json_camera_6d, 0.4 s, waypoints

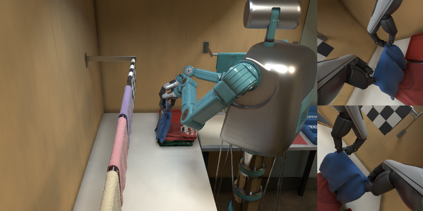R 45 -35 1745, -22 87 43, -95 -10 -29, 1, tips 16 43 122, 20 59 125, 5 59 124. L 46 25 1626, -14 89 44, 87 32 -36, 0, tips 15 -44 123, 22 -58 126, 4 -54 123. Base. Camera 986, 0 -89 -45
{"right": {"position": [0.045, -0.035, 1.745], "rotation": [0.208, 0.476, -0.855, -0.952, -0.100, -0.288], "gripper": 0.001, "thumb": [0.016, 0.043, 0.122], "index": [0.020, 0.059, 0.125], "middle": [0.005, 0.059, 0.124]}, "left": {"position": [0.046, 0.025, 1.626], "rotation": [0.464, -0.336, 0.820, 0.875, 0.320, -0.365], "gripper": 0.000, "thumb": [0.015, -0.044, 0.123], "index": [0.022, -0.058, 0.126], "middle": [0.004, -0.054, 0.123]}, "base": [0.000, 0.000, 0.000]}

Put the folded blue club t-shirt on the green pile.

{"right": {"position": [0.166, 0.036, 1.783], "rotation": [0.184, 0.431, -0.883, -0.983, 0.097, -0.158], "gripper": 0.000, "thumb": [0.018, 0.058, 0.115], "index": [0.020, 0.044, 0.119], "middle": [0.005, 0.053, 0.122]}, "left": {"position": [0.167, 0.095, 1.664], "rotation": [0.487, -0.386, 0.784, 0.873, 0.218, -0.435], "gripper": 0.000, "thumb": [0.018, -0.061, 0.115], "index": [0.020, -0.042, 0.119], "middle": [0.005, -0.050, 0.122]}, "base": [0.000, 0.000, 0.000]}
